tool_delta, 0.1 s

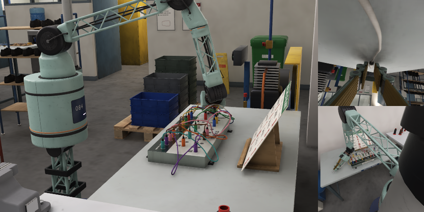R 256 605 2093, 0 51 86, -100 0 0, 21. Base. Camera 633, -1 26 96, 100 4 0

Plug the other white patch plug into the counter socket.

R503500502500500500500 B500500500
